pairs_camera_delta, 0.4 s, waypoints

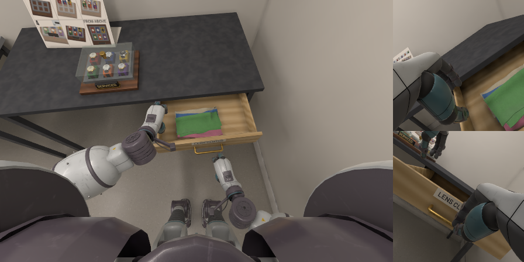R 93 147 743, -9 -10 99, -17 -98 -12, 0, tips 21 53 152, 30 65 155, 6 62 153. L -152 -52 723, 2 5 100, -1 100 -5, 53, tips 21 -21 153, 30 -95 154, 6 -95 154. Base. Head 0 66. Camera 1522, 0 -41 -91

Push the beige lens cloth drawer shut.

R: position x=+0 y=+11 z=+45 rotation rx=-0.1 ry=+0.2 rz=+0.5 thumb thumb_x=+3 thumb_y=+16 thumb_z=-6 index index_x=-1 index_y=-13 index_z=-5 middle middle_x=+0 middle_y=-2 middle_z=-1 | L: position x=-13 y=+5 z=-4 rotation rx=+0.8 ry=+0.1 rz=+0.2 grip=+7 thumb thumb_x=+0 thumb_y=+3 thumb_z=+0 index index_x=+0 index_y=-3 index_z=+0 middle middle_x=+0 middle_y=-3 middle_z=+0 | base forward=+0 left=+0 turn_left=+0.0 | head pan=-0.2 tilt=+0.0
